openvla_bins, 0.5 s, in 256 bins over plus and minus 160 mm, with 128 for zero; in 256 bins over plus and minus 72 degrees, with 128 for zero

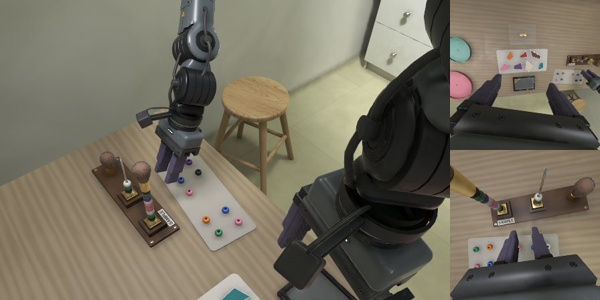R -127 48 905, -33 82 47, -62 -56 55, 30. L 95 128 412, -17 65 74, -44 -72 53, 94. Base. Camera 759, 0 -70 -71

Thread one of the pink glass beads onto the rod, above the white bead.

156 145 141 128 128 128 81 128 128 128 128 128 128 255 128 128 128
